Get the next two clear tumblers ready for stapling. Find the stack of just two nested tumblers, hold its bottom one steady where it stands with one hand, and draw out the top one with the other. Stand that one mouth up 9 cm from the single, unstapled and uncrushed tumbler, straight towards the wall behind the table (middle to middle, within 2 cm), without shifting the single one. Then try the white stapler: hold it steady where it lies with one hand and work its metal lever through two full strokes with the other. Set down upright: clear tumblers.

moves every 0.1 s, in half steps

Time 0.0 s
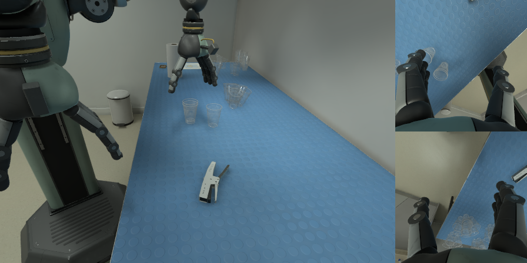C531 R449551315499600501580500560126t500425645i523574647m500574647r477574647e376460320 L496553414499600501420500440126t500576645i523426647m500426647r477426647e485460483

R496498502 L498498501
R496500500
R497504499 L496496502
R497508499e504514503 Le497504499
R496514502e504520503 Le495510498
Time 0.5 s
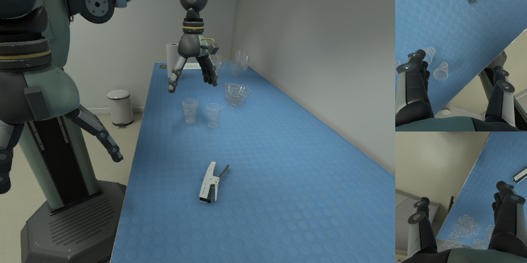C531 R449553315499600501580500560126t500425645i523574647m500574647r477574647e376461320 L496553414499600501420500440126t500576645i523426647m500426647r477426647e485461484

R496518502e504524503 Le495512498
R498522501e504526503 Le495512498
R498528501e504532503 Le493514499
R496532500e504536503 Le490516498
R496534500e504538503 Le488518499
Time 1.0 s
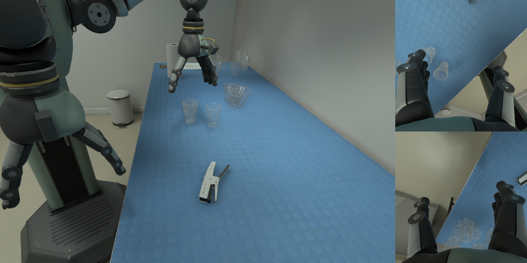C531 R449561315499600501580500560126t500425645i523574647m500574647r477574647e376469320 L496553414499600501420500440126t500576645i523426647m500426647r477426647e483465484

R497536499e504542503 L496496500e487520497
R498538501e504544503 Le487520497
R496540502e504544503 Le487520497
R496542502e504544503 Le487520496
R497542499e503546501 Le487520496
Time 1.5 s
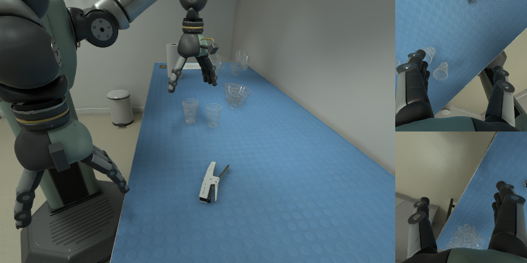C531 R449572315499600501580500560126t500425645i523574647m500574647r477574647e376480320 L496552414499600501420500440126t500576645i523426647m500426647r477426647e479471485

R497540499e504546500 Le487520496
R498540501e503544501 Le486518494
R496540502e504542503 Le486518494
R496538502e504542503 Le486520494
R497534499e504542503 Le483518493
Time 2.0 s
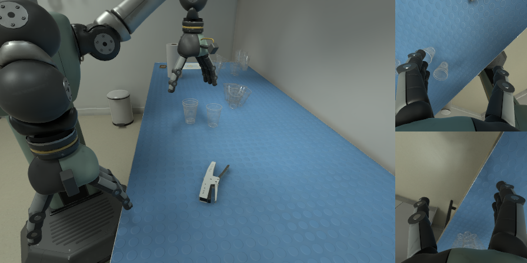C531 R449583315499600501580500560126t500425645i523574647m500574647r477574647e376491320 L496552414499600501420500440126t500576645i523426647m500426647r477426647e475476484

R497530499e504536503 L496498502e483512493
R498528501e504532503 Le485508492
R496524502e503526501 Le487506491
R496520502e503524501 Le489506492
R497514499e503518501 L497500499
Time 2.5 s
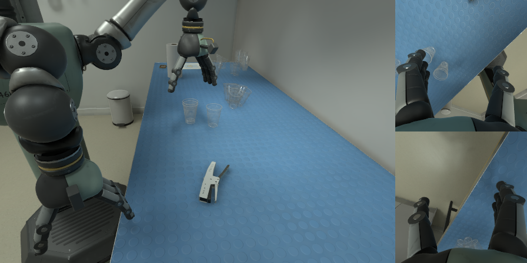C531 R449590315499600501580500560126t500425645i523574647m500574647r477574647e376499320 L496552414499600501420500440126t500576645i523426647m500426647r477426647e470479483

R498508501e504512503
R498504501
hold
hold
hold
R500498513504504500500t500502500i500498500m500498500r500498500 L497500504t500497500i500503500m500503500r500503500e494494501
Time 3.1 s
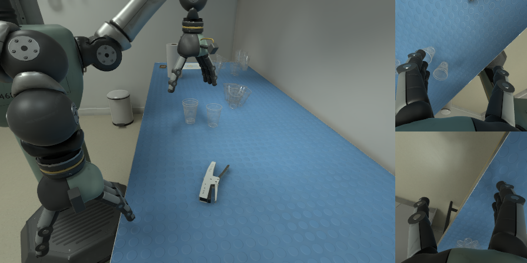C531 R449591315499600501580500560126t500425645i523574647m500574647r477574647e376500320 L496552414499600501420500440126t500576645i523426647m500426647r477426647e470480483

R504498529511508499500t500506500i500494500m500494500r500494500 L497502508500496500500t500494500i500506500m500506500r500506500e490492503
R507496548517512498500t500509500i500491500m500491500r500491500 L496502511500494500500t500491500i500509500m500509500r500509500e489494505
R509496563521518498500t500510500i500490500m500490500r500490500 L496504513500492500500t500490500i500510500m500510500r500510500e489496505
R512496572523520497500t500510499i500490499m500490499r500490499 L495504516499492498500t500490500i500510500m500510500r500510500e489496510
R513496579526522498500t500508499i500490499m500490499r500490499 L495506521500488500500t500492500i500510500m500510500r500510500e488498513
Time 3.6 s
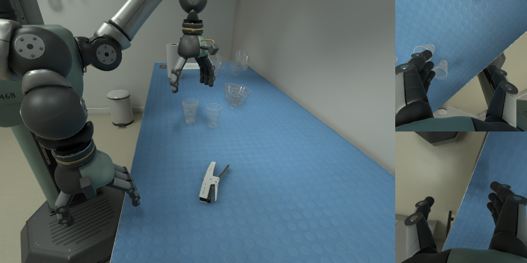C531 R452590327501599514586492550110t500435646i523563647m500563647r477563647e376504318 L496554416499600501423500436110t500565645i523437647m500437647r477437647e466478485

R512496581528522497500t500506500i500490500m500490500r500490500 L497506524500486500500t500494500i500511500m500511500r500511500e482494514
R511498580528522497500t500506500i500490500m500490500r500490500 L497508526500486500500t500494500i500511500m500511500r500511500e476492514
R513496579528522497500t500507500i500489500m500489500r500489500 L496506527499484498500t500493500i500504500m500504500r500504500e474490515
R514496580528522497500t500508500i500495500m500495500r500495500 L494508528499484498500t500492499i500504500m500504500r500504500e473488514
R514496580528522497500t500509500i500495500m500495500r500495500 L495508530500484500500t500492499i500503500m500503500r500503500e472488512
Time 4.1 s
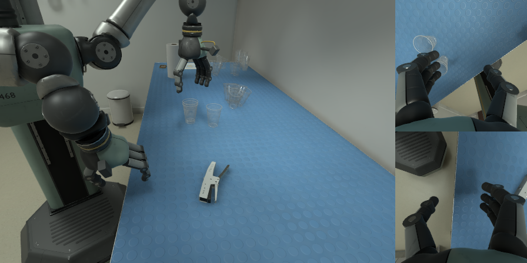C531 R457589351509592539595480526083t500445645i523546646m500546646r477546646e375513313 L495556424500600500434500425086t500555646i523450647m500450647r477450647e460476490

R511496580528520497500t500509500i500496500m500496500r500496500 L495508530500484500500t500501500i500502500m500502500r500502500e482498514
R511496580528520497500t500499500i500499500m500499500r500499500 L494508528500484500500t500498500i500505500m500505500r500505500
R511496580528522497500t500502500i500496500m500496500r500496500 L497508529500484500500t500499500i500501500m500501500r500501500
R511498580528522497500t500500499i500499500m500499500r500499500 L497508529500484500500t500495500
R513498579528522497500t500505499 L496508527502484499500i500501500m500501500r500501500
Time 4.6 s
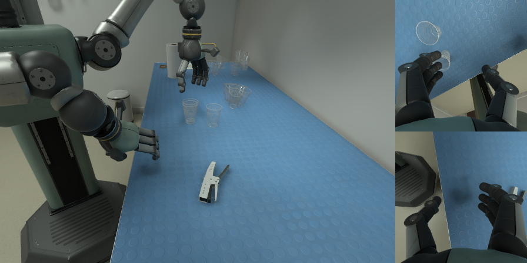C531 R461588373521579558597475500074t500451645i523542646m500542646r477542646e373529308 L495559431499600500446499416079t500551645i523454647m500454647r477454647e456478496

R513498579528522497500t500501500i500499500m500499500r500499500 L494508528502484499500t500499500i500499500m500499500r500499500e483498511
R511496580526522498500t500504500i500498500m500498500r500498500 L494508528500484500500t500499500i500501500m500501500r500501500e473490509
R510496582528522497500t500501500i500500501m500500501r500500501 L495506530499484498500i500499500m500499500r500499500e477496512
R512496581527520495500i500499500m500499500r500499500 L497508529499484498500e487504513
R511498580528520497500t500502500i500501500m500501500r500501500 L497508529500484500500e492508515
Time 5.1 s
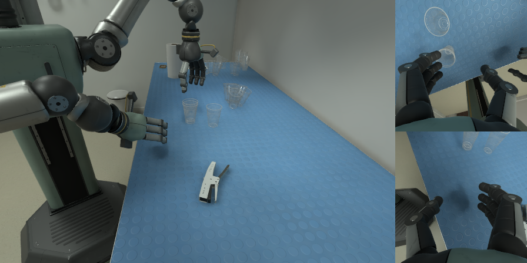C531 R465587393534564569594476476070t500454645i523542647m500542647r477542647e374547308 L494561438500600500458500409077t500549645i523454647m500454647r477454647e450478500

R512498581528522497500 L497508529500484500500
R512498581528522497500 L496508527500484500500
R512498581526522498500e507564528 L494508528500486500500
R510498582526522498500 L494508528502486499500
R510498582527522495500 L496508527502484499500
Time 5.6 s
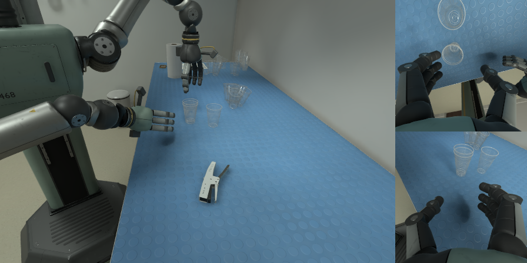C531 R469586415549546574586483453069t500455645i523542647m500542647r477542647e376565315 L494564446500600499471499404078t500549645i523454647m500454647r477454647e447481505

R514506571527522495500 L497506524500486500500
R516514562526522498500 L497504520500488500500
R515524548524522499500 L496502515500490500500
R514528537523520497500e486566543 L496502513500494500500
R512524523516514496500 L496502511500496500500
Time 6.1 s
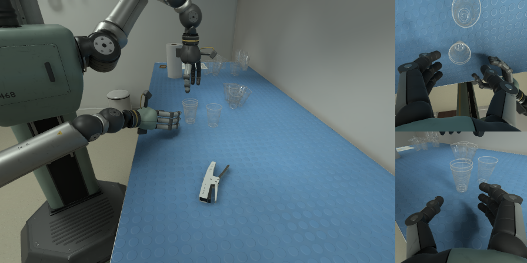C531 R474590432565527571574496433069t500455645i523542647m500542647r477542647e374585327 L493566451500600500483500402078t500549645i523454647m500454647r477454647e445482508

R507516514512510496500 L497500508499496498500
R504508507
R499502503
hold
hold
hold
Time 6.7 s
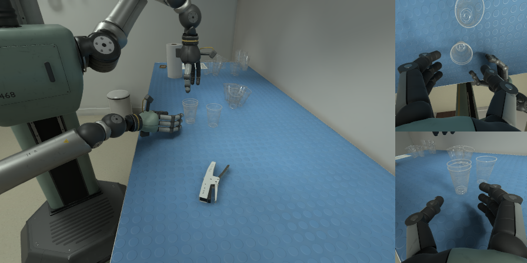C531 R476593434570521569570499429069t500455645i523542647m500542647r477542647e373590331 L493566453500600499485499401078t500549645i523454647m500454647r477454647e444483509

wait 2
L496498500
R496496502
L496496500
hold
R497498499
hold
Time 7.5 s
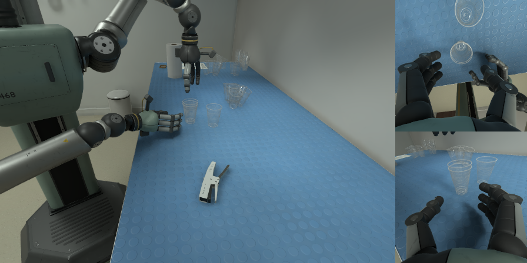C531 R476592434570521569570499429069t500455645i523542647m500542647r477542647e373590331 L493566453500600499485499401078t500549645i523454647m500454647r477454647e444483509

R503500505 L498508501
R513502516501500502500 L498526501
R528508528 L497548499
R543512541 L499566498
R546512546e541492551 L499566498
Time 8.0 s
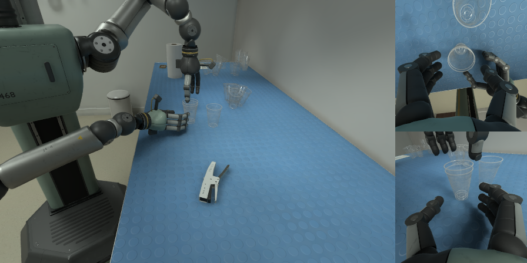C531 R484595442569521569570501429069t500455645i523542647m500542647r477542647e378590337 L493578452500600499485499401078t500549645i523454647m500454647r477454647e448487510

R543510545e540488547 L499550498
R534506537 L497528499502500499500
R524502526
R514500515500500500500
hold
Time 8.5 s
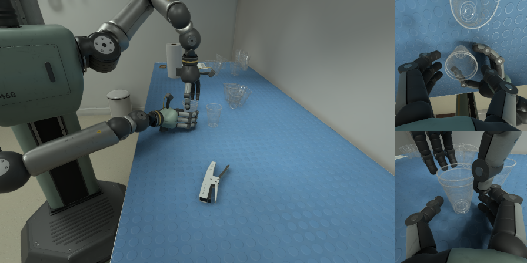C531 R491596449569521569571501429069t500455645i523542647m500542647r477542647e385588347 L493583452500600500485500401078t500549645i523454647m500454647r477454647e452490510

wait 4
Rt500504500i500497500m500497500r500497500 Lt500497500i500503500m500503500r500503500
Rt500505500i500495500m500495500r500495500 Lt500495500i500505500m500505500r500505500
R498498501t500505500
Rt500505500i500495500m500495500r500495500 Li500505500m500505500r500505500
Rt500505500i500495500m500495500r500495500 Lt500497500i500505500m500505500r500505500
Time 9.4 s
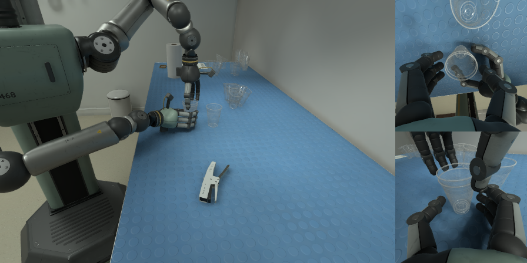C531 R491596449569521569571501429060t500460645i523538647m500538647r477538647e385588347 L493583452500600500485500401069t500545645i523458647m500458647r477458647e451490510

Rt500505500i500495500m500495500r500495500 Lt500496500i500505500m500505500r500505500
Rt500505500i500495500m500495500r500495500 Lt500496500i500505500m500505500r500505500
Rt500505500i500495500m500495500r500495500 Lt500496500i500505500m500505500r500505500
Rt500505500i500495500m500495500r500495500 Lt500495500i500505500m500505500r500505500
Rt500505500i500500499m500495500r500495500 Lt500500499i500505500m500500499r500505500
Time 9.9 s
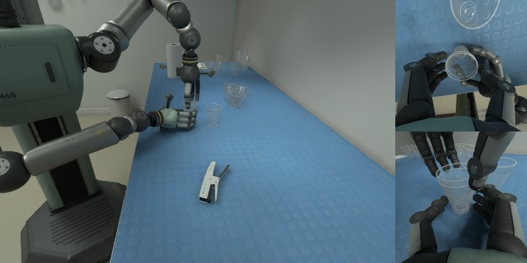C531 R491596449569521569570501429047t500466645i523532647m500531647r477531647e385588347 L493583452500600500485500401060t500541645i523465647m500463647r477465647e451489510

Rt500499500m500495500r500495500 Lt500501500i500505500r500505500
Rt500499500m500499500r500495500 Li500505500r500505500
Rr500495500 Li500506500r500506500
Ri500500501r500495500 Li500506500r500506500
Ri500501501r500495500 Lt500498500i500501500r500501500
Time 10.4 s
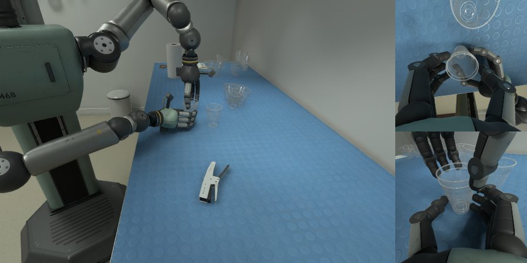C531 R491596449569521569571501429046t500465645i523533646m500529647r477524647e385588347 L493583452500600500485500401062t500542645i523471647m500463646r477471647e451489510

Rt500501500r500499500 Lt500494499i500501499m500502500r500501499
Rt500505499i500498500m500497499r500498499 Lt500490499i500502499m500504500r500502499
Rt500508498i500496499m500495499r500497499 Lt500490499i500504499r500504499
Rt500510498i500495499m500495499r500495498 Lt500491499i500506499m500505500r500506499
Rm500495499 Lt500491499i500507499m500506500r500507499
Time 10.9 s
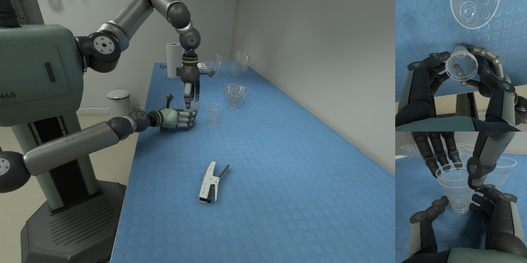C531 R491596449569521569571501429044t500467645i523532646m500528647r477523647e385588347 L493583452500600500485500401058t500539645i523471647m500464646r477471647e451489510

Rm500494499r500495499
hold
hold
L497500499
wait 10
L497490499
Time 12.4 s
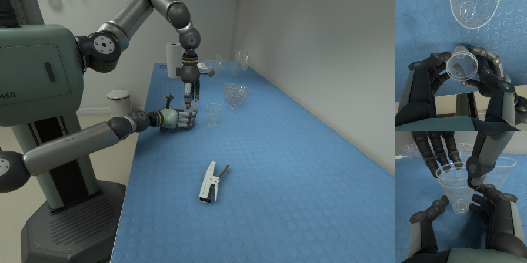C531 R491596449569521569571501429043t500467645i523532646m500528647r477523647e385588347 L493583452500600500485500401056t500539645i523473647m500465646r477472647e451489510

L497482499
L498474501
L498470501
L496470500
L497472499
